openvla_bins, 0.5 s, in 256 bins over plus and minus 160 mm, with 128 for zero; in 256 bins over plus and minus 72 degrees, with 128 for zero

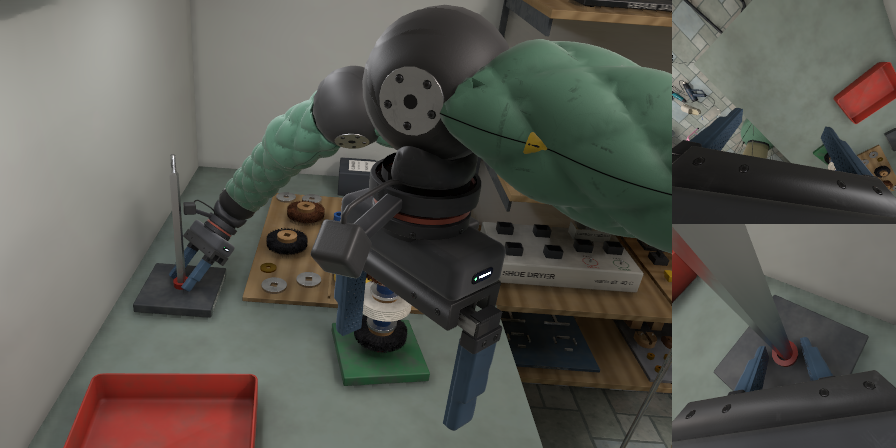R -328 117 1287, -58 81 -9, -66 -39 64, 46. L 48 101 452, -6 88 48, -61 -41 68, 110. Base. Camera 777, 6 -88 -48

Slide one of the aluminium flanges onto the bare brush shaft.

152 97 132 128 128 128 106 128 128 128 128 128 128 255 128 128 128
